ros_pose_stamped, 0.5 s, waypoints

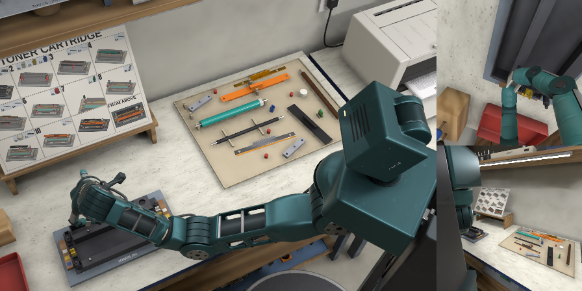R 624 230 103, 23 8 -97, -72 69 -11, 83, tips 0 -122 127, 12 7 153, -12 7 152. Base. Camera 36 581 1252, 30 -51 -80, -85 -53 3
pose: {position: {x: 0.6244, y: 0.2300, z: 0.1033}, orientation: {x: -0.396, y: 0.910, z: -0.008, w: 0.124}}
gripper: {position: 0.0832}
thumb: {thumb_x: 0.0000, thumb_y: -0.1221, thumb_z: 0.1269}
index: {index_x: 0.0121, index_y: 0.0070, index_z: 0.1527}
middle: {middle_x: -0.0118, middle_y: 0.0068, middle_z: 0.1523}
base: {forward: 0.0000, left: 0.0000, turn_left: 0.000}

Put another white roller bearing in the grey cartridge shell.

pose: {position: {x: 0.6419, y: 0.2942, z: 0.0724}, orientation: {x: -0.467, y: 0.873, z: 0.011, w: 0.141}}
gripper: {position: 0.0686}
thumb: {thumb_x: 0.0000, thumb_y: -0.1230, thumb_z: 0.1269}
index: {index_x: 0.0087, index_y: 0.0051, index_z: 0.1509}
middle: {middle_x: -0.0083, middle_y: 0.0044, middle_z: 0.1506}
base: {forward: 0.0001, left: 0.0000, turn_left: 0.000}
